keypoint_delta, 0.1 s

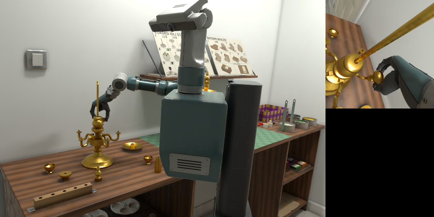R -292 337 1286, 3 98 19, -98 0 19, 37, tips 15 21 124, 24 72 125, 6 74 125, -10 43 56, -22 42 51. Base. Camera 534, 1 21 98, 100 -5 0

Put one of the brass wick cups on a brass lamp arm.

R499501499486500501515500496t501522495i499490498m500488496r500500500l500500500 B500500500
